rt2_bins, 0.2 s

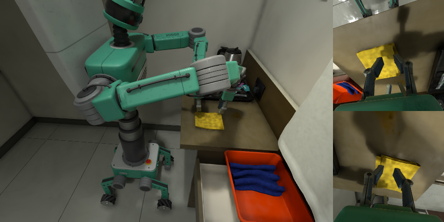R 522 21 837, -8 2 -100, -1 -100 -2, 26. L 404 31 836, 14 0 -99, 6 100 1, 27. Base. Camera 287 -686 1400, -7 76 -64, 100 8 -1

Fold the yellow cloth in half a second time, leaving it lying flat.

0 128 130 127 125 128 128 197 128 126 127 126 128 134 196 128 128 128
